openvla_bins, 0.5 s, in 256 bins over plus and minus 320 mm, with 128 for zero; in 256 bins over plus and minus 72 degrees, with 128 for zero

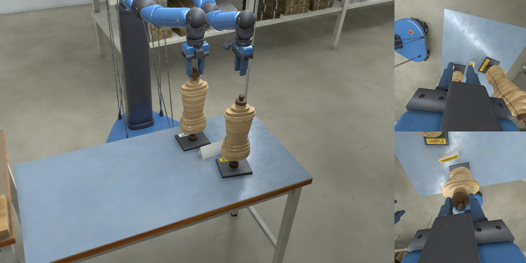R -10 -238 1616, -2 79 62, -91 23 -33, 41. L 184 -261 1728, -3 79 61, 40 57 -71, 34. Base. Camera 1166, 3 -79 -62

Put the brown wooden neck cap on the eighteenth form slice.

128 130 129 128 128 128 83 128 128 128 128 128 128 92 128 128 128
